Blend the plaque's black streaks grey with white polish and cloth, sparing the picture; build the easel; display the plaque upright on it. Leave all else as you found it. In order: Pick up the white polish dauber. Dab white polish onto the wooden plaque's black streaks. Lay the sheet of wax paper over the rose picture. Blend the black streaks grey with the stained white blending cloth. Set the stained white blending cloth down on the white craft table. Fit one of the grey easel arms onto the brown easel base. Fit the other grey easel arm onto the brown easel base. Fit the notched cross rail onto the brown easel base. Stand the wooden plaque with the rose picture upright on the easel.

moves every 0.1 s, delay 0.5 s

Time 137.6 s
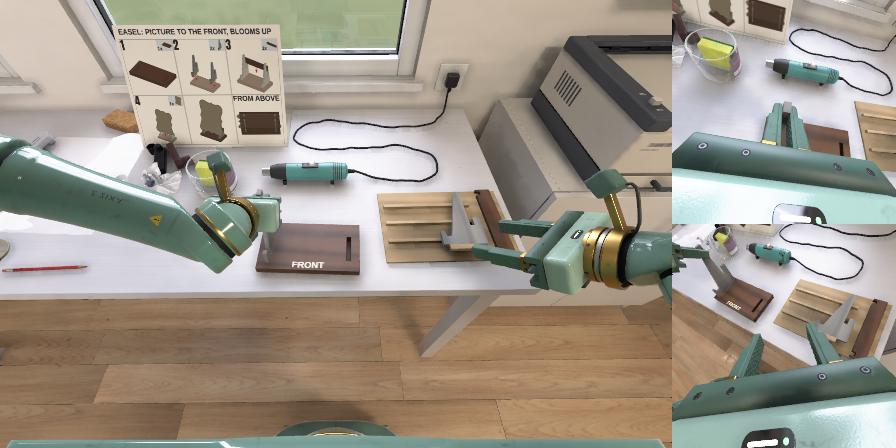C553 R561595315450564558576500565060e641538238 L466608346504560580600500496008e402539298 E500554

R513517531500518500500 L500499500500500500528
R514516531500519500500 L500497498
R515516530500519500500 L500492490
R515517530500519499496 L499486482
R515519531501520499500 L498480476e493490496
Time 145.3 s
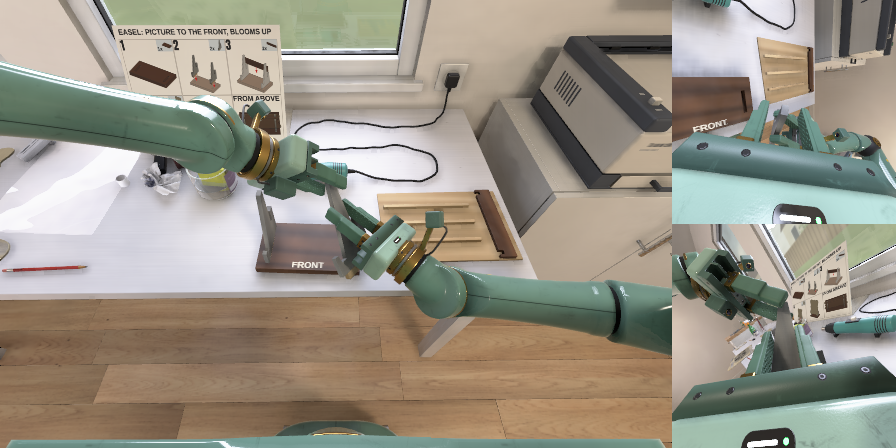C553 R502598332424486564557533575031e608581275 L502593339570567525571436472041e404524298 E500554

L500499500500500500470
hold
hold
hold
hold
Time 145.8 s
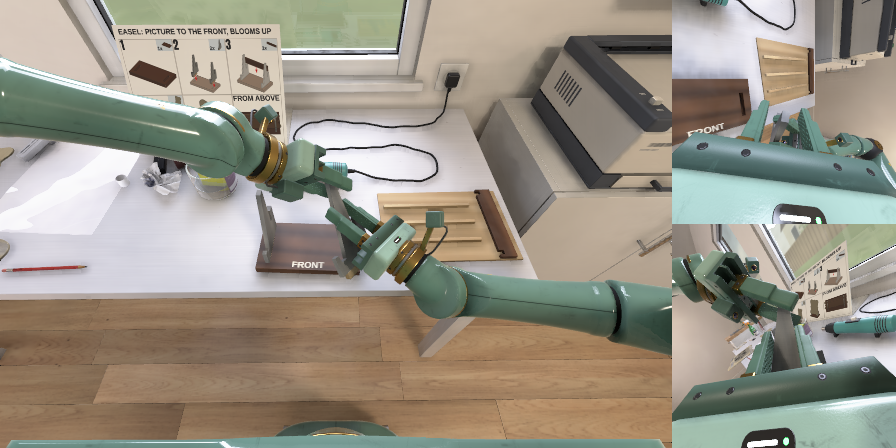C553 R502598332424486564557533575031e608581275 L503594339570567525571436472030e406524299 E500554

hold
hold
hold
R500500499500500500529
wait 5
R507501494
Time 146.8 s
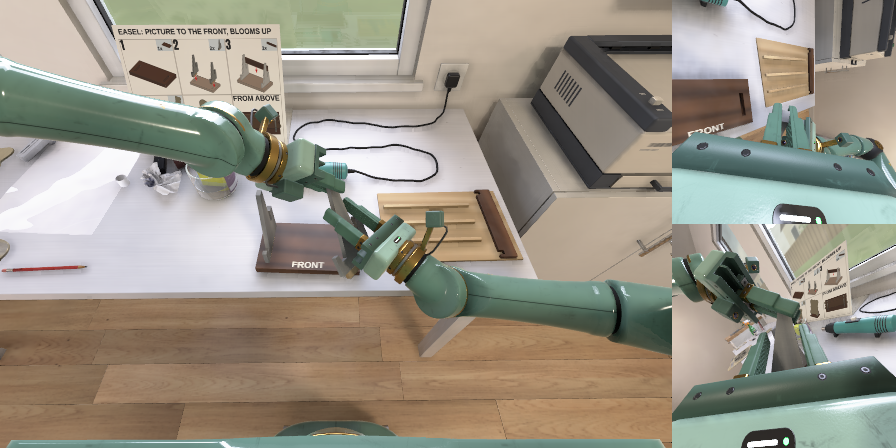C553 R502598332424486564557533575042e608581275 L503594340570567525571436472008e406524299 E500554

R520503483
R529504477499500498500 L500499499502498503500
R532502479498501495500 L501496499506495508500
R533500485497501491500 L501493501509492511500
R534499490495501487500 L501491503510490512500
R534497492493501484500 L501491504511489513500
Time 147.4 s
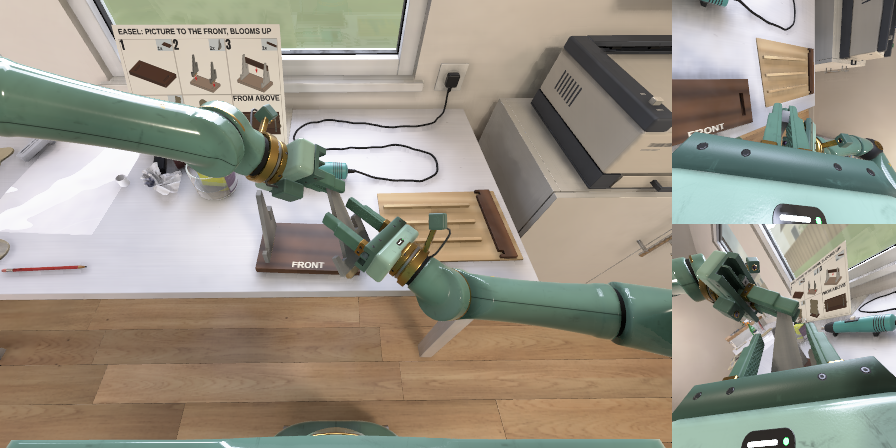C553 R504598330424486564557533575060e609581275 L503594339570567525571436472008e407524299 E500554

R535496493493501483500e527459485 L501491504511489513500
R535496493493501483500e523457486 L502493503511489513500
R535496494493501483500 L502495502510490513500
R535497494492501483500 L503498502510490513500
R535496494492501483500 L504499502510490513500
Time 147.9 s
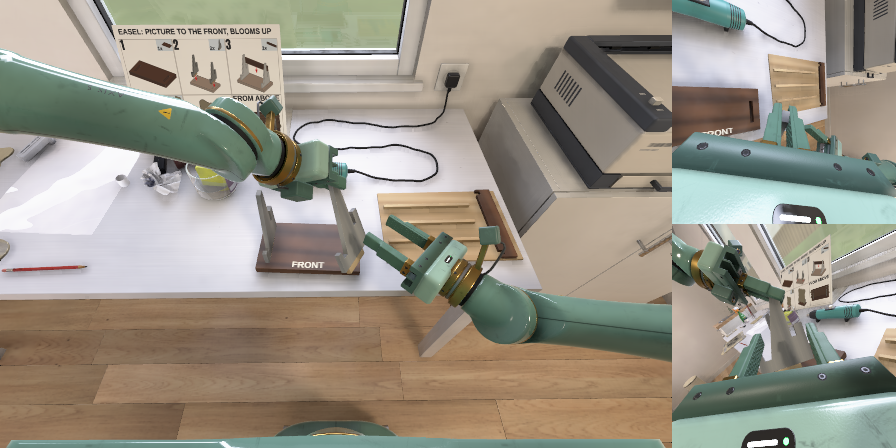C553 R522599322424503565563528572060e624571264 L504592340555573541584452474008e409524300 E500554

R535496494493501483500 L504501501509491513500
R533496494494501484500 L504504501509491512500
R532496494494501484500 L504506501509491511500
R532497494493501484500 L503510501507493509500
R531497494493501485500 L502514500504495507500
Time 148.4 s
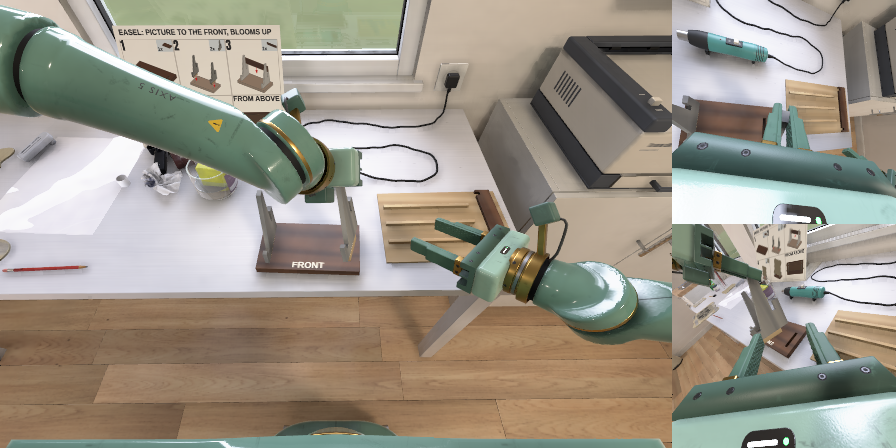C553 R540598319432534565572517567060e636550256 L505590342528572563596477484008e422519305 E500554

R520498496495500490500 L501522500502497504500
R508499498 L500526500
L499519500
R500500500500500499500
L500500498
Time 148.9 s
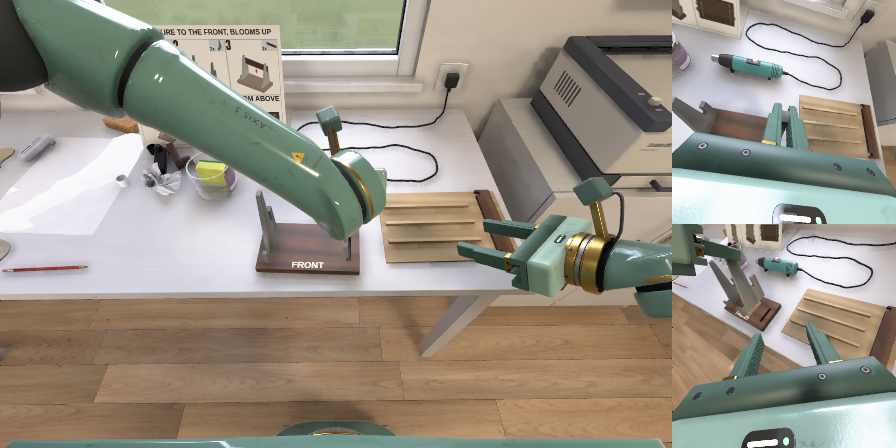C553 R558596316446559560576503565060e640538243 L507593343504565576600498496008e442518307 E500554

hold
L501500500
L503502504501500500500
L506505506502500500500
L506506506502500501500
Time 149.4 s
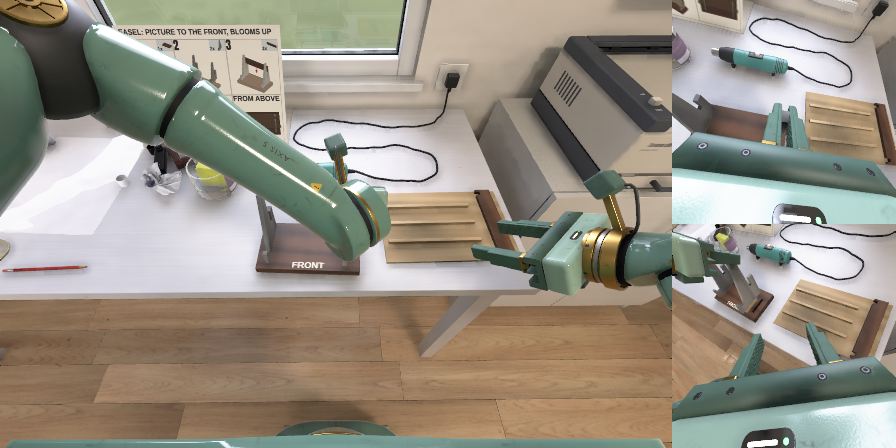C553 R561595315450564558576500565060e641538238 L507601343501564577600500498008e447524308 E500554

L504506504
L502504502501501500500
hold
hold
hold
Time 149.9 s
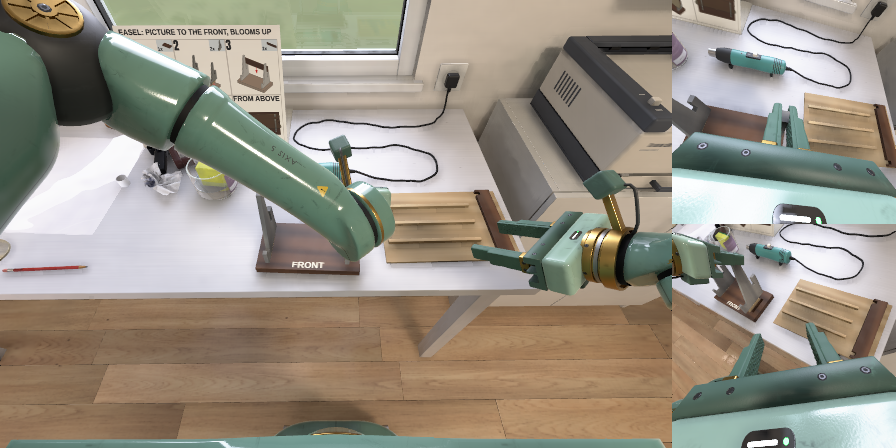C553 R561596315450564558576500565060e641538238 L509603345501563578600500498008e449526308 E500554

hold
hold
hold
L500500500
L500502500
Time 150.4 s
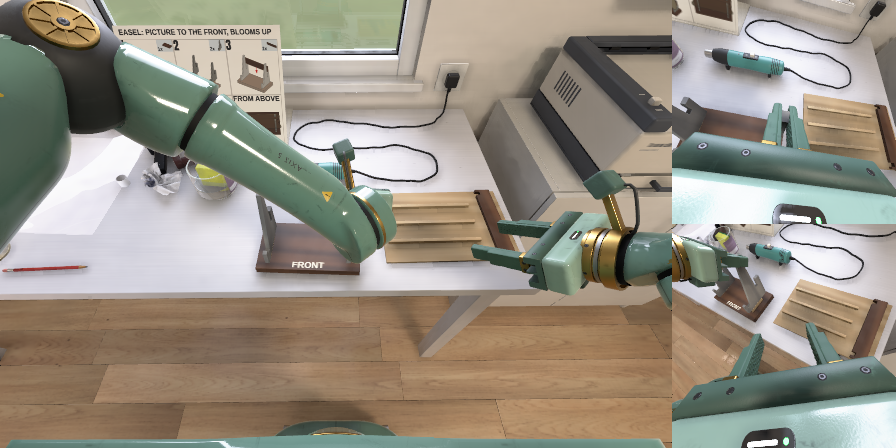C553 R561596315450564558576500565060e641538238 L509604346502562578600501497008e450528308 E500554

L500505499
hold
hold
hold
L500502500
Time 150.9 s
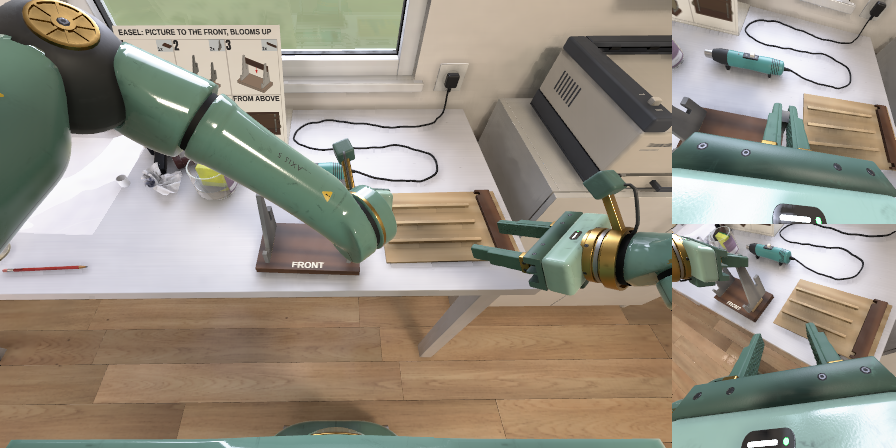C553 R561596315450564558576500565060e641538238 L509604346502562578600501497008e450528308 E500554

L500504500
L500505500
L499505499
L499503499
hold
hold
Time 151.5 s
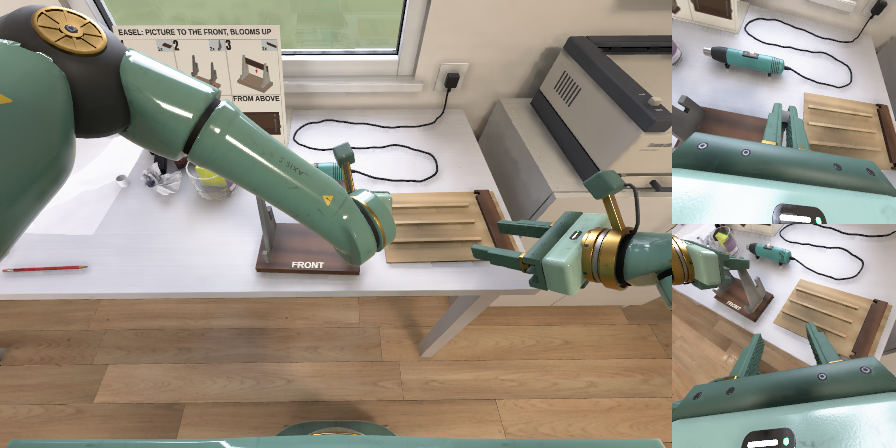C553 R561596315450564558576500565060e641538238 L509606346502562578600501497008e451529308 E500554

L500501499500500500540
L500500499500500500540
L500498500501500500521
R500499500 L500497498
L500492491500500500500
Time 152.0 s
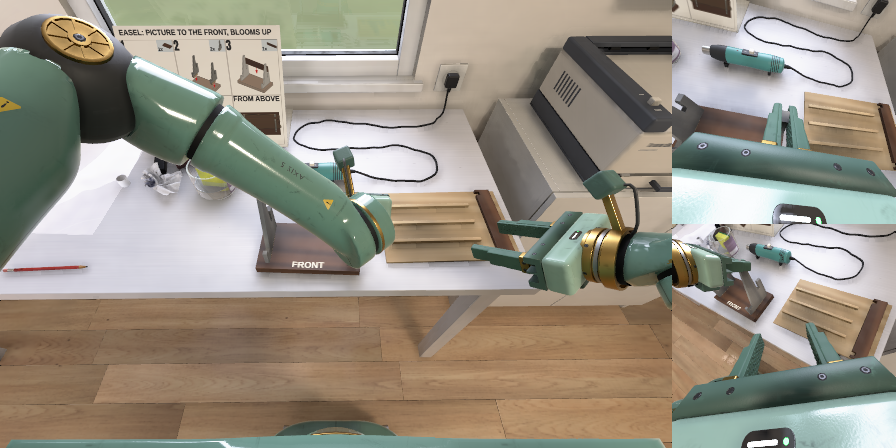C553 R561596315450564558576500565060e641538238 L509607346502562579600501497008e451530309 E500554

L499486484
L499481479
L499477476
L499470472
L502467471
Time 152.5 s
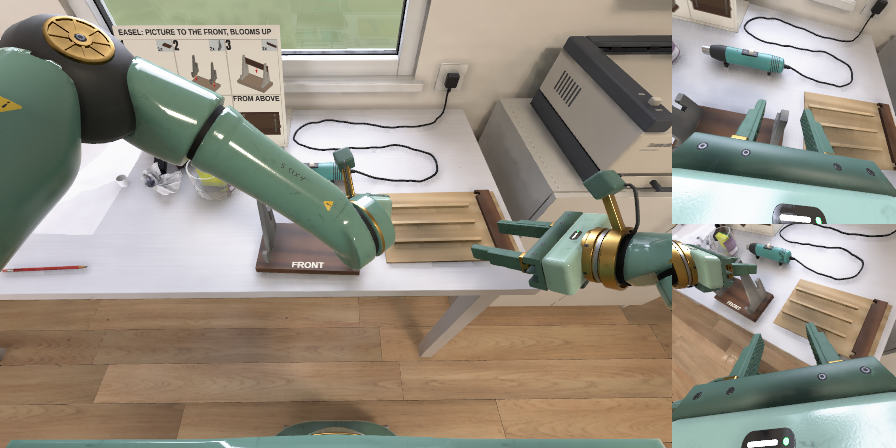C553 R561596315450564558576500565060e641538238 L510607346502562579600501497049e451530308 E500554

L514479480499499500500
L528495492499498500503
L539505499499497500500
L543507501499497500500
L545507500498498500500e531530495
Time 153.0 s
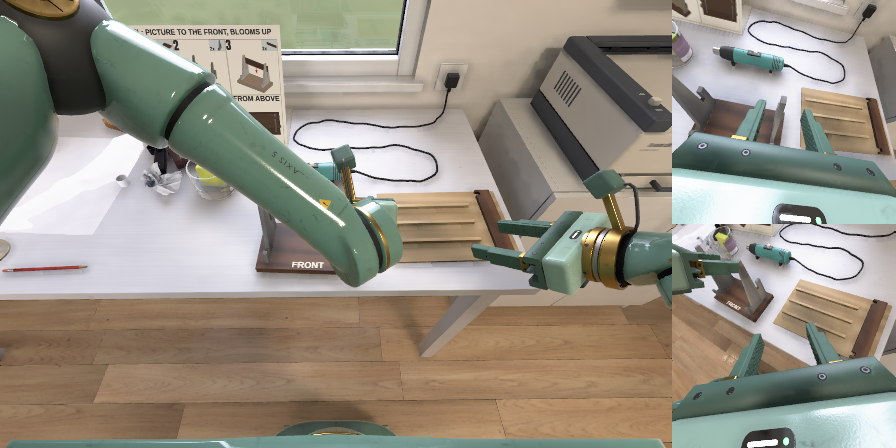C553 R561596315450564558576500565060e641538238 L509596335502562579600500497049e451521307 E500554

L542507500498498500500e523542497
L526505500e513531498
L509502500
hold
hold
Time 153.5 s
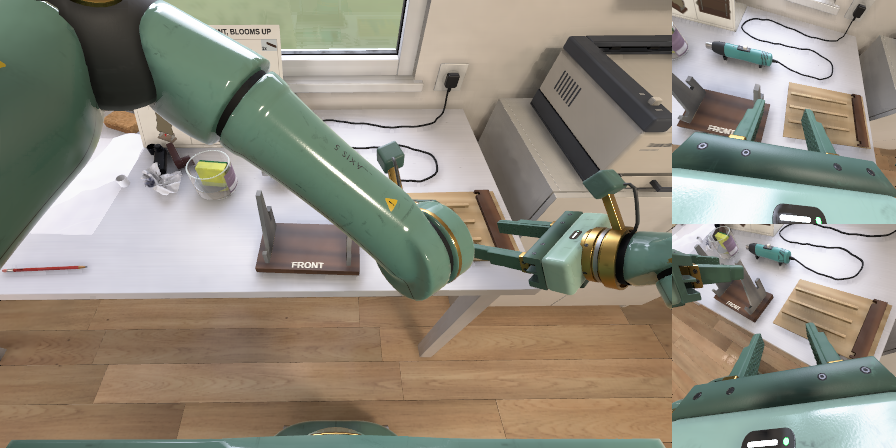C553 R561596315450564558576500565060e641538238 L524593330499563578600500501052e465521304 E500554

hold
hold
L500500500
hold
L500500500
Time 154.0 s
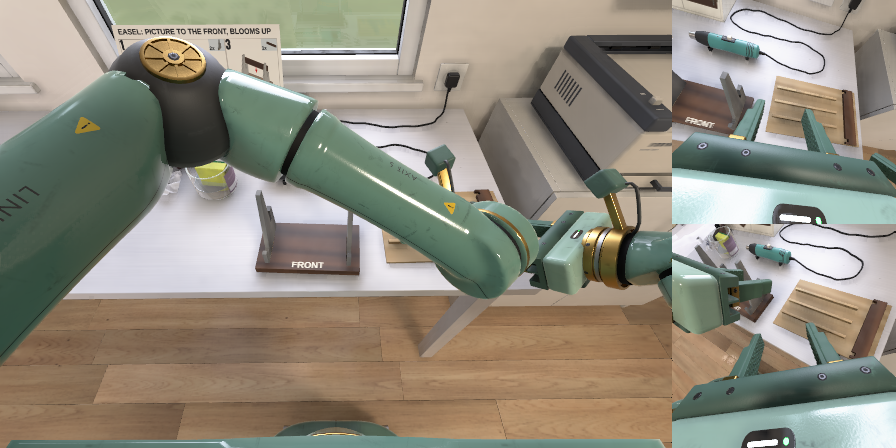C553 R561595315450564558576500565060e641538238 L535595330497564576600501503052e472532303 E500554

hold
hold
hold
B500496500
B500489500
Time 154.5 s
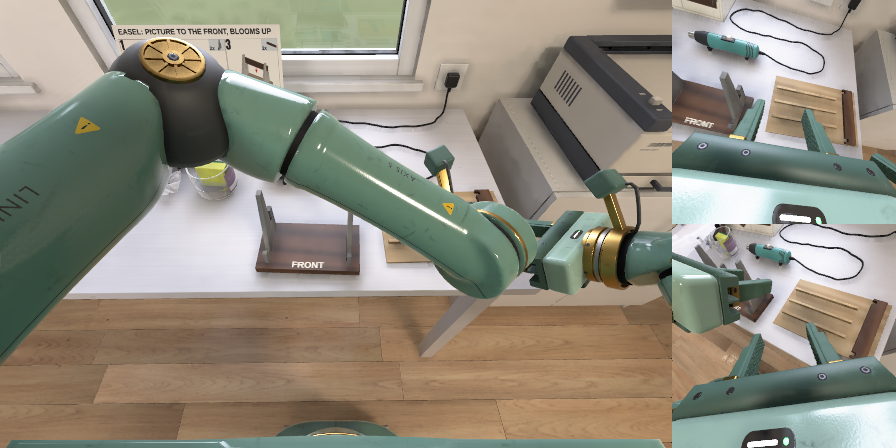C553 R561595315450564558576500565060e641538238 L535595330498564576600500503052e472532303 E500554

B500481501
B500474501
B500467501
B501461501
B501457501
B500453502
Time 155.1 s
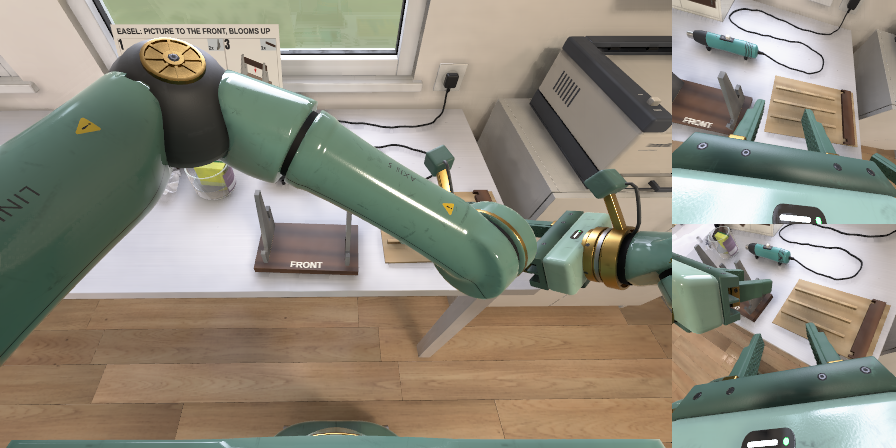C553 R562595315451564558576500565060e642538238 L536595330498564577600500503052e472532303 E500554

B500451502
B501450502
B501451501
B500453501
B500456501
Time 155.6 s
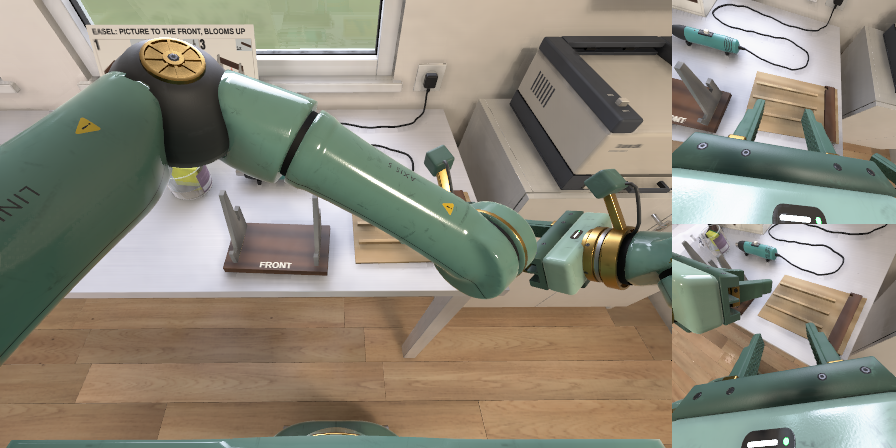C553 R561595315450564558576500565060e641538238 L535595330498564577600500503052e472532303 E500554

B501461501
B501467501
B500473501
B500480501
B500489500
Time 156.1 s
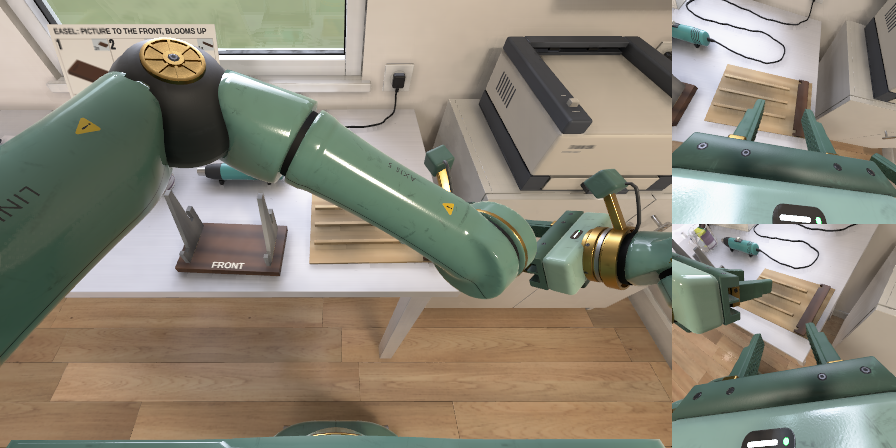C553 R561595315450564558576500565060e641538238 L535595330498564576600501503052e471532303 E500554

hold
hold
hold
hold
L502519500e499528500
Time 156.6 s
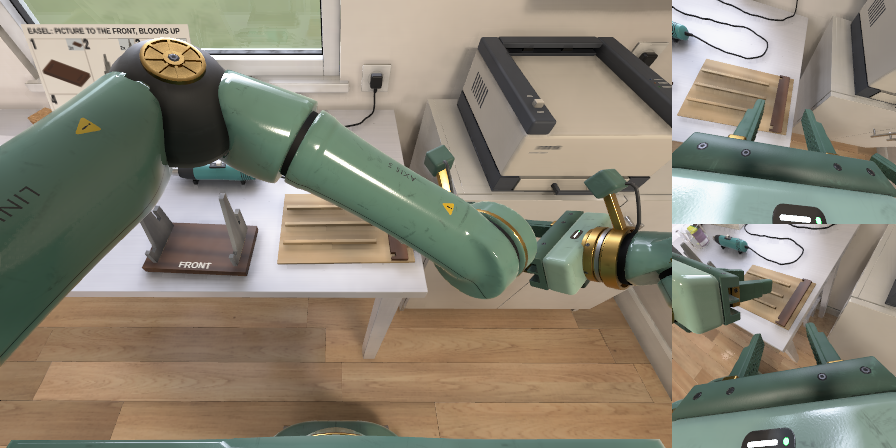C553 R561595315450564558576500565060e641538238 L535595330498564577600501503052e471532303 E500554

L502539500e497552498
L501550502e497560494
L501549506e498550491
L501545511e498542490
L500539515e498534490
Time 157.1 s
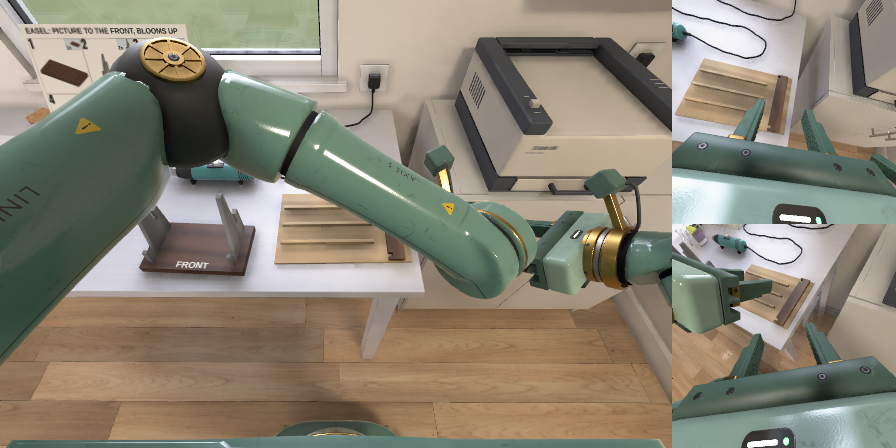C553 R561595315450564558576500565060e641538238 L535595330498564577600500503052e472532303 E500554

L499524511
L499509504
hold
hold
R497497501496503503500 L498509508
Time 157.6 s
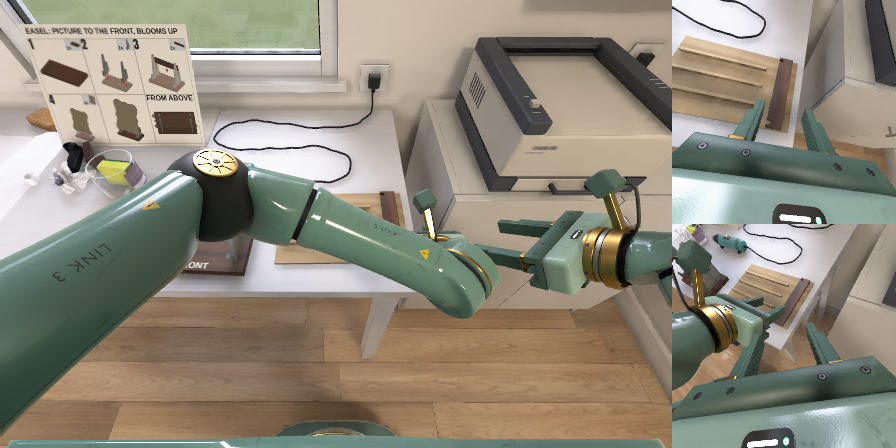C553 R561595315450564558576500565060e641538238 L536616333497565576600501503052e471557300 E500554

R494494503492506505497 L497518516e500511495
R492493504490508506500 L497522520e500513494
R492493504490508507500 L497522520e501514493
R492492504490508507500 L497520517e502512493
R493492504491508507500 L498517514
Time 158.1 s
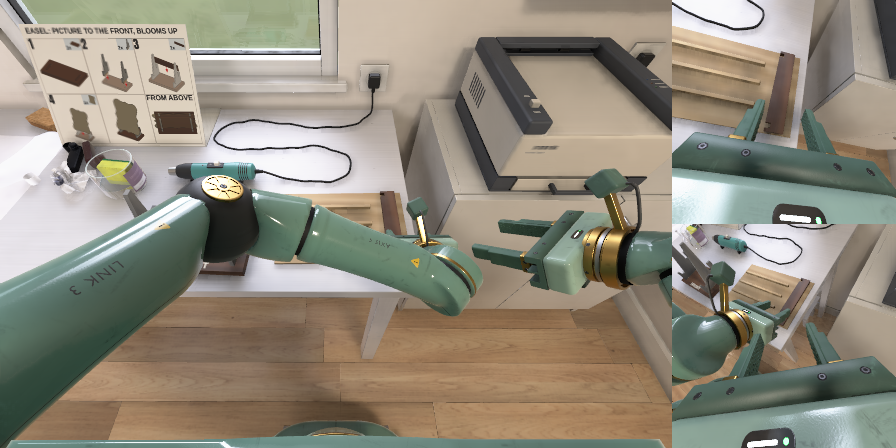C553 R561595315450564558576500565060e641538238 L536624336498564577600500503052e471562298 E500554

R492493503491507506500 L499515511e503510492
R492493503490507506497 L500513507500501499460e501512492
R492492504490508506500 L500508504500501499460e500508495
R492492504490508507500 L499502501501500500462
R493493504491508507500 L499502500500500500500
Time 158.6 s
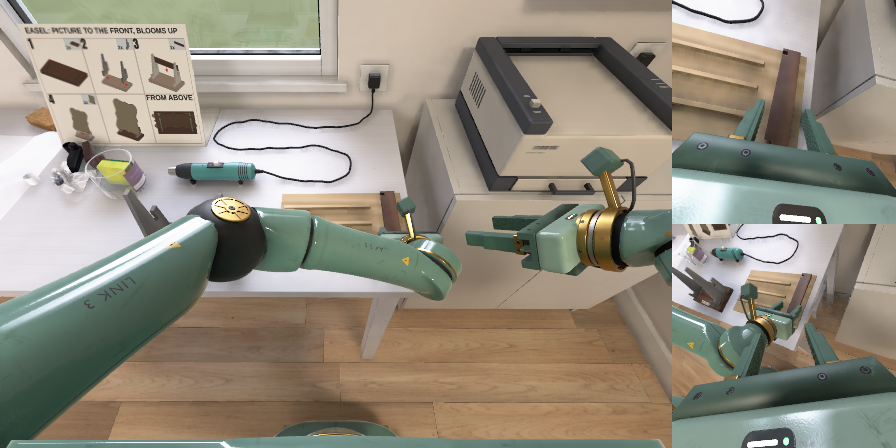C553 R558592317450568554583519552057e640536244 L535634346497564576600501503052e471568295 E500554

R493492504491508507500e497499509
R492492504490508506500
R492493504490507506497 L500501500
R492492504491507507500 L500495500
R492492504491508507500 L500486500
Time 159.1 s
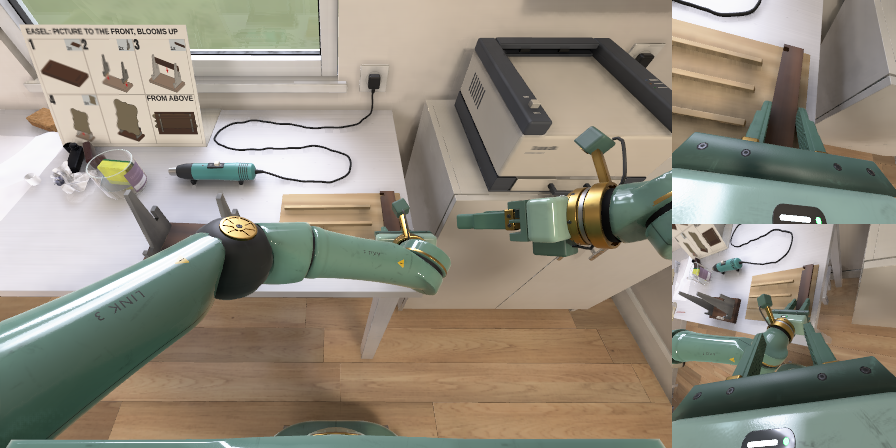C553 R554588319449571549586537535054e639533251 L535640349498564577600500502034e473572292 E500554

R492492504490508507500 L499476500
R492492504490508506497 L499472499
R492492503490508506500 L496471498498502497500
R492492503491508507500 L494471496495505494500
R492492504491507507500 L489472494493507491500
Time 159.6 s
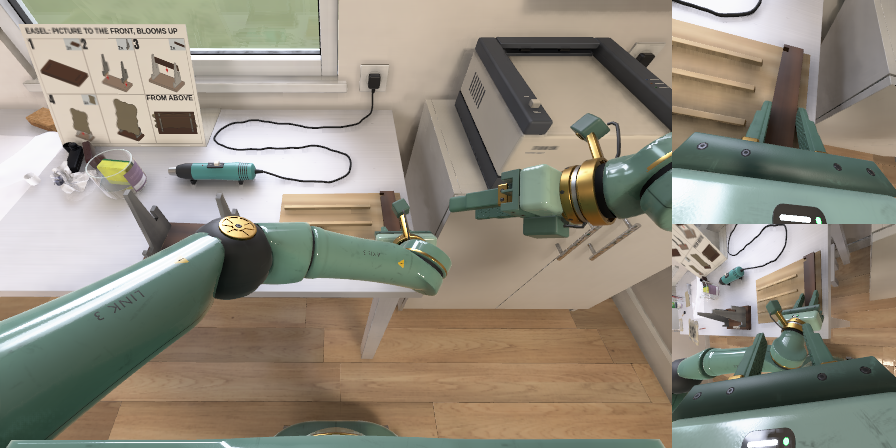C553 R550584321447573543584552515051e637531256 L534639349498564577600500502034e472572293 E500554

R492492504491507507500 L487473491491509490500
R492492504490508507500 L486474490490510489500e453480515
R491492503490508507496 L486474490489510488500
R490491504489509507500 L486475490489510488500
R489490505488510508500 L486475490490510488500
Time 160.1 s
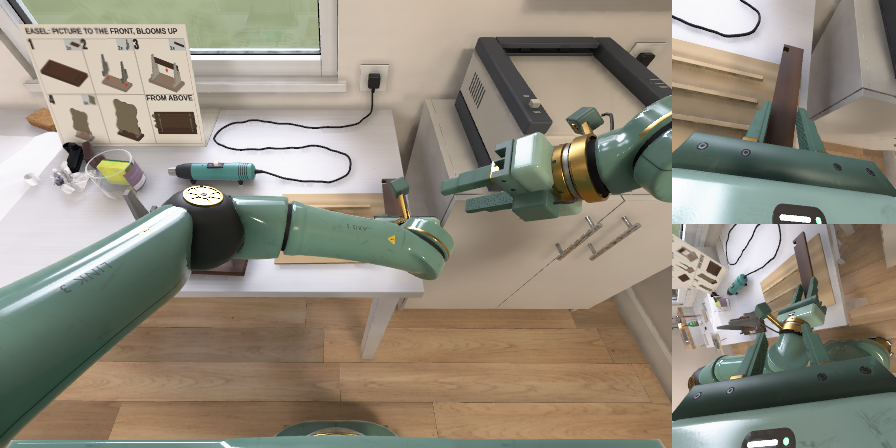C553 R545580323444574538578563493048e635529261 L533625348504567574600496499034e463566299 E500554

R489490506487510509500 L486474489490510487500
R488491506488510509500 L486474489489510487500
R488493505489509508500 L486474489489510488500
R489495505490508506497 L486474489490510488500
R489498505492506505500 L485473488490510488500
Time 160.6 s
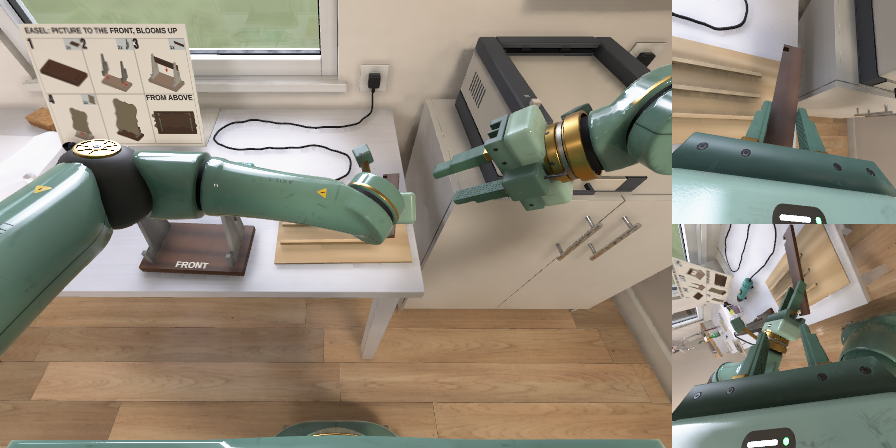C553 R541576325440573533566569470044e633527266 L526611343530575559595475484034e439556306 E500554

R489500504494505505500e494496509 L485473488489510488500
R490502504496503503500 L485473489489510488500
R490505504497502502500 L487473490490510488500
R485512506499501501500 L491483493494506492500
R482517507 L497493498
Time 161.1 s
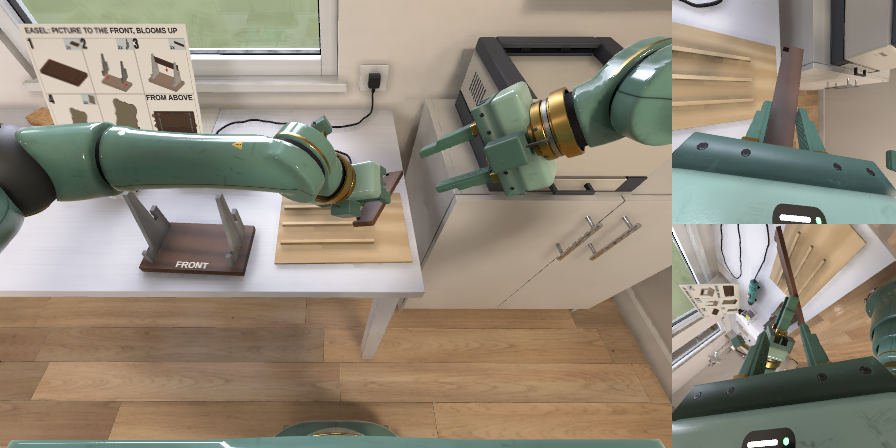C553 R535572328435570529549568445041e630524271 L519598337555575538584451475034e418550304 E500554

R488513505
R496505501
hold
hold
R493509503
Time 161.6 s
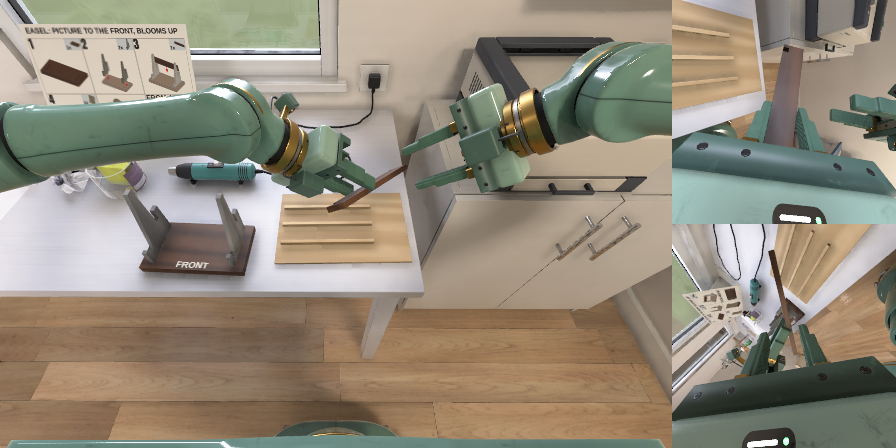C553 R529575331433569527542566437041e626524278 L512585332573567516568432472034e404545298 E500554

R486518506500501501500
R483520506
R485515505
R487512504
R489511503e490502510
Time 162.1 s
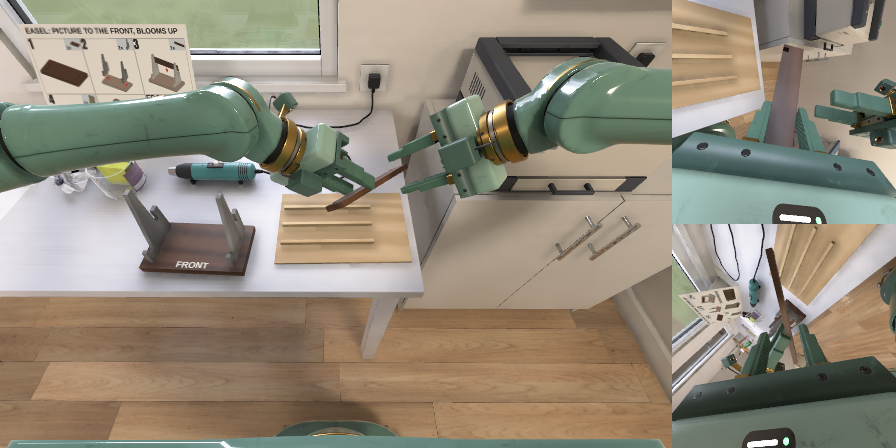C553 R525578333433569527542566438041e623525281 L512585332573566516568432473034e404545298 E500554

R494507502
hold
hold
R500499499500500500460
hold
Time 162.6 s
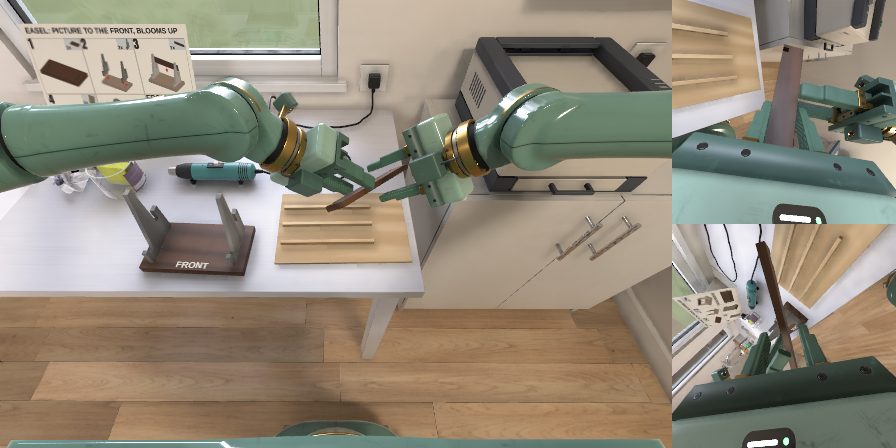C553 R518587335432568528541566437041e617528288 L512585332573566516568432473034e404545298 E500554

hold
R500499500
hold
hold
hold
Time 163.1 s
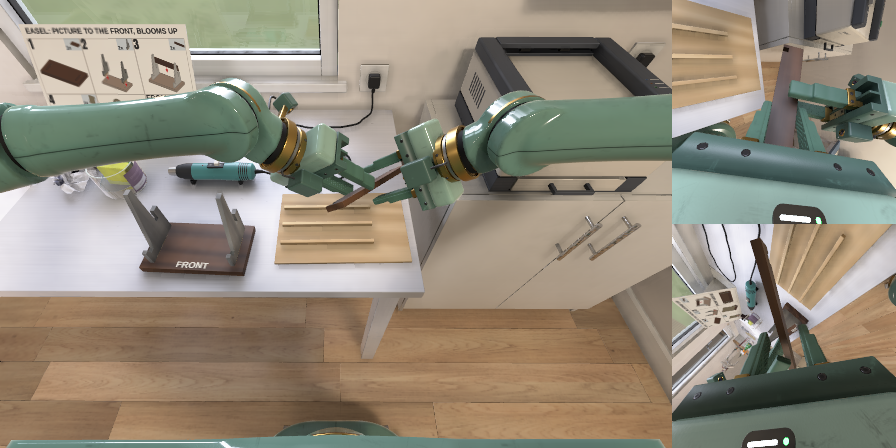C553 R516589336432568528541566437026e615528290 L512585332573566516568432473034e404545298 E500554

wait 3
L500500499500500500527
hold
L500499499
hold
hold
